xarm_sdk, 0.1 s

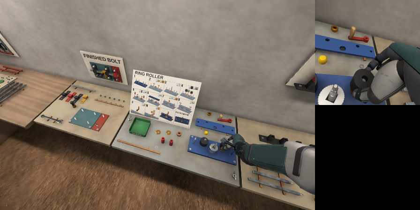R 440 394 77, -12 27 -95, 93 36 -1, 25, tips 15 19 124, 16 72 125, 7 45 63. Base. Head 66 49. Camera -28 244 773, 27 60 -76, 91 -41 0
arm.set_servo_cartesian([439.8, 393.6, 76.6, -179.3, -17.3, 110.9])
arm.set_gripper_position(219)
arm.move_thumb(15.0, 18.8, 124.4)
arm.move_index(15.7, 72.3, 125.5)
arm.move_middle(6.6, 44.7, 63.5)
base.move(0.0, 0.0, 0.0)
head.move(65.9, 49.0)

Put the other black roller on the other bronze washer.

arm.set_servo_cartesian([439.6, 393.2, 62.0, -179.3, -17.3, 110.9])
arm.set_gripper_position(83)
arm.move_thumb(17.0, 33.8, 121.4)
arm.move_index(16.7, 59.5, 123.0)
arm.move_middle(6.6, 44.7, 62.5)
base.move(0.3, 0.0, 0.0)
head.move(65.7, 49.0)
